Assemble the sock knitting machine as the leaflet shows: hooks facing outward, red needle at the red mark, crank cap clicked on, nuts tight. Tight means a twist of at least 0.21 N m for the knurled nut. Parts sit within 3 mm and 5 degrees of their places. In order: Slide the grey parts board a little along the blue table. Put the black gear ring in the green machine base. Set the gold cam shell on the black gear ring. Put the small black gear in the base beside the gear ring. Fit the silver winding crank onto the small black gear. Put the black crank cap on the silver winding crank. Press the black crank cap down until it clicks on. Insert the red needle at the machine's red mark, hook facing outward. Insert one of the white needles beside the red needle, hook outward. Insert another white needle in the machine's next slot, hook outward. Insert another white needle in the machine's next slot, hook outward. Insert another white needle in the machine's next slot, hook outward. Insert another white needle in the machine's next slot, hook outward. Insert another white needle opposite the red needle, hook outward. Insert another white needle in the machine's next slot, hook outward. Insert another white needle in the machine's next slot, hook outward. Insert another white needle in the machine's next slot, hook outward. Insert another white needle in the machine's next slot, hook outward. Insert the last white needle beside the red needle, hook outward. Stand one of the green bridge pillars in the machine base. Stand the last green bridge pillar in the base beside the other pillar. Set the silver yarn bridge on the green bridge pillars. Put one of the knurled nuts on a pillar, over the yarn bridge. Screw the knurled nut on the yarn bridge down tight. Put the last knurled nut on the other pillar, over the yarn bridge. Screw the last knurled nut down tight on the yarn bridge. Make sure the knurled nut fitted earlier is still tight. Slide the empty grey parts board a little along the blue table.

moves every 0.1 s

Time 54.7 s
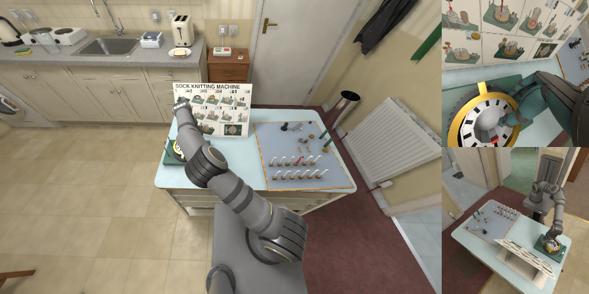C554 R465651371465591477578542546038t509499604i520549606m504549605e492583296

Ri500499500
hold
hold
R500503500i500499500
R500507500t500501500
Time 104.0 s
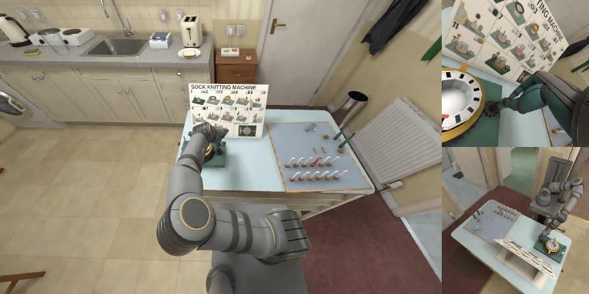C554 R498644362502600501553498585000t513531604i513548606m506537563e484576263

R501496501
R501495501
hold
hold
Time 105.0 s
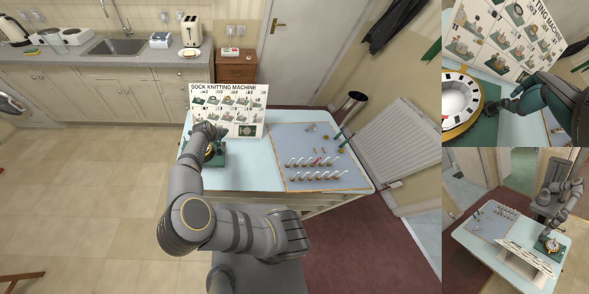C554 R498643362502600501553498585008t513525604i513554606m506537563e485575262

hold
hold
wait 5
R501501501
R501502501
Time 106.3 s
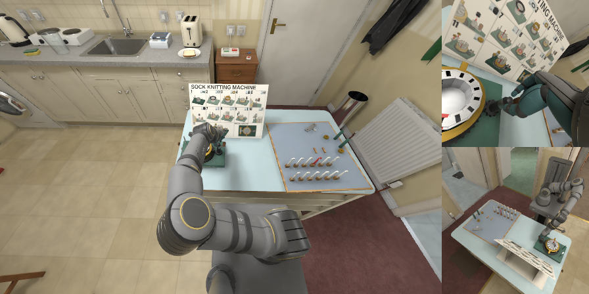C554 R498645362503600501553498585011t513522604i512556606m506537563e484576263

hold
hold
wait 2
Rt500505500i501494500
hold
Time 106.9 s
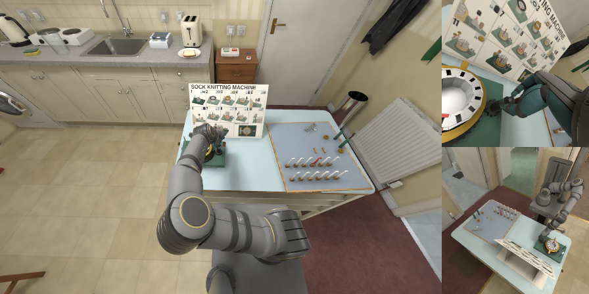C554 R498646362502600501553498585010t513523604i513555606m506537563e484576263

Rt500505500i501494500
Rt500501500i500498499
R501500500t501505499i501493498m500500499
Rt501510497i502489496m500500497
Rt501514496i502486495
Rm500500497
R501499500t501513496i502486495m500500497
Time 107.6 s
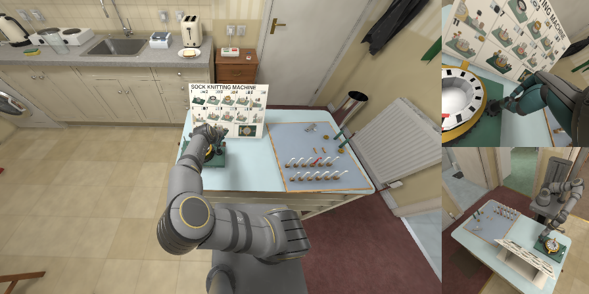C554 R498646362502600501553498585004t513527604i513550605m506537560e484576263

R501498500
R501497500m500500497
R501497500
R501497500
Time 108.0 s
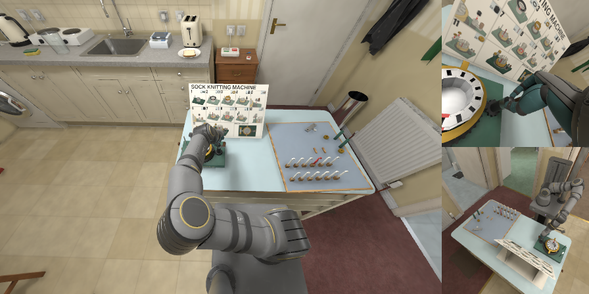C554 R498646362502600501553498585004t513527604i513550605m506537556e484576263

Rm500500498
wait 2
Rt500507498i501493498
Rt500501500i500499500m500500501
Rt500499500i500501500
R501498500t500498500i500501500
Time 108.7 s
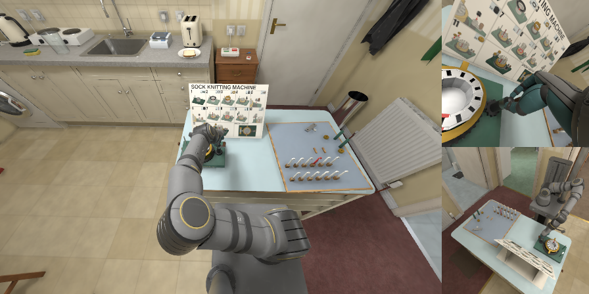C554 R498645362502600501553498585006t513526605i513552606m506537555e484576263

Rt500498500i500502500
Rt500497500i500502500
Rt500496500i500505499m500500502
Rm500499503
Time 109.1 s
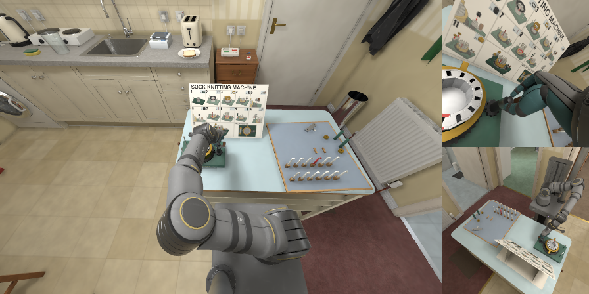C554 R498645362502600501553498585010t513523605i513555606m506537556e484576263

Ri499503500m500498504
Rm499500505
hold
Rm500501502
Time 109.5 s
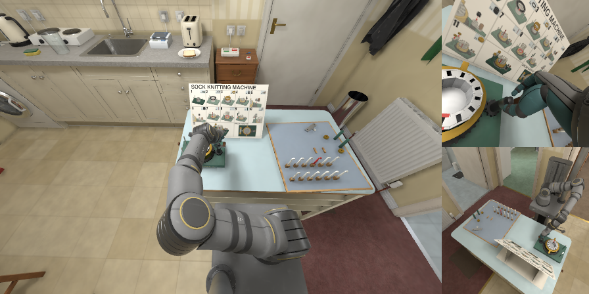C554 R498645362502600501553498585013t513521605i513558606m505536561e484576263

R502494501
R502486501
R510481499500505500500
R522482497500512500500
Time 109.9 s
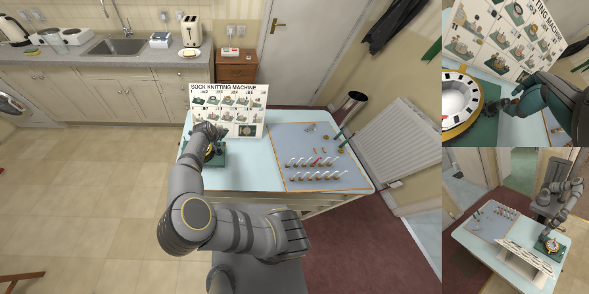C554 R498642362502600501554498584013t513521605i513558606m506536562e485575262

R540488495500523500500
R558494493500534500500e491516511
R571499491500542501500e490520521
R577501490500546501500
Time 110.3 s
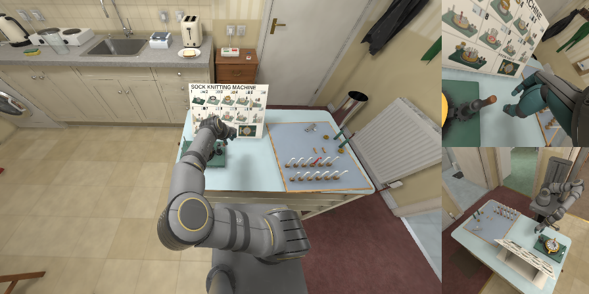C554 R514639360502600500578498563013t513521605i513558606m506536562e483578265

R580502489500547501500
R580502490500547500500
R580502489499547500500
R580502489499547500500
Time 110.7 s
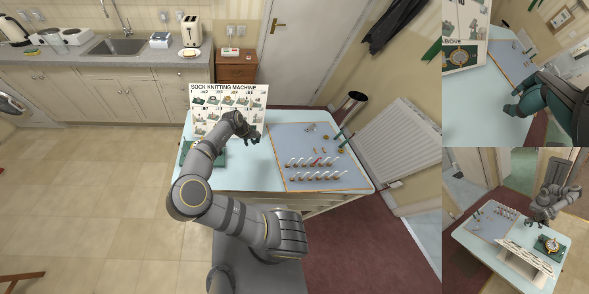C554 R540640356501600500599499515013t513521605i513558606m506536562e483583278

R580502489500547500500
R580502489500547500500e529516565
R580502489500547499500
R580502489500547500500
